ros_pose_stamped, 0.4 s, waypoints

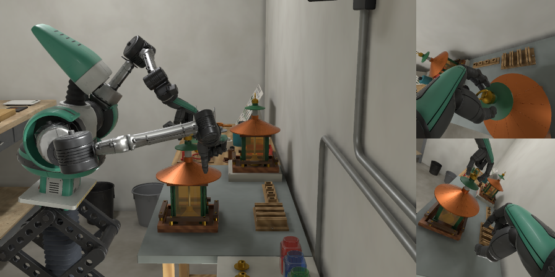R 506 -263 283, -2 34 -94, 11 94 34, 24, tips 15 20 124, 15 74 125, 6 43 74, -10 40 66, -21 39 59. L 432 -15 308, -1 -1 -100, -87 -50 1, 42, tips 15 -18 125, 24 -75 125, 6 -75 125, -10 -40 66, -21 -39 59. Base. Camera 573 -1692 700, -4 97 -23, 100 4 -1
right_pose: {position: {x: 0.5063, y: -0.2629, z: 0.2833}, orientation: {x: -0.050, y: -0.984, z: -0.172, w: 0.020}}
right_gripper: {position: 0.0242}
right_thumb: {thumb_x: 0.0153, thumb_y: 0.0196, thumb_z: 0.1242}
right_index: {index_x: 0.0153, index_y: 0.0744, index_z: 0.1252}
right_middle: {middle_x: 0.0059, middle_y: 0.0432, middle_z: 0.0742}
right_ring: {ring_x: -0.0097, ring_y: 0.0402, ring_z: 0.0660}
right_little: {little_x: -0.0210, little_y: 0.0387, little_z: 0.0590}
left_pose: {position: {x: 0.4323, y: -0.0147, z: 0.3080}, orientation: {x: 0.866, y: -0.501, z: 0.001, w: 0.008}}
left_gripper: {position: 0.0423}
left_thumb: {thumb_x: 0.0148, thumb_y: -0.0179, thumb_z: 0.1246}
left_index: {index_x: 0.0241, index_y: -0.0752, index_z: 0.1254}
left_middle: {middle_x: 0.0063, middle_y: -0.0752, middle_z: 0.1254}
left_ring: {ring_x: -0.0102, ring_y: -0.0399, ring_z: 0.0656}
left_little: {little_x: -0.0212, little_y: -0.0388, little_z: 0.0592}
base: {forward: 0.0000, left: 0.0000, turn_left: 0.000}

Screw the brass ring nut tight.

right_pose: {position: {x: 0.5064, y: -0.2630, z: 0.2835}, orientation: {x: -0.050, y: -0.984, z: -0.172, w: 0.020}}
right_gripper: {position: 0.0243}
right_thumb: {thumb_x: 0.0153, thumb_y: 0.0200, thumb_z: 0.1242}
right_index: {index_x: 0.0149, index_y: 0.0734, index_z: 0.1252}
right_middle: {middle_x: 0.0059, middle_y: 0.0433, middle_z: 0.0744}
right_ring: {ring_x: -0.0098, ring_y: 0.0401, ring_z: 0.0658}
right_little: {little_x: -0.0206, little_y: 0.0385, little_z: 0.0588}
left_pose: {position: {x: 0.4316, y: -0.0147, z: 0.3086}, orientation: {x: 0.997, y: -0.076, z: -0.007, w: 0.006}}
left_gripper: {position: 0.0422}
left_thumb: {thumb_x: 0.0146, thumb_y: -0.0181, thumb_z: 0.1246}
left_ring: {ring_x: -0.0102, ring_y: -0.0398, ring_z: 0.0656}
left_little: {little_x: -0.0207, little_y: -0.0390, little_z: 0.0585}
base: {forward: 0.0001, left: 0.0001, turn_left: 0.000}
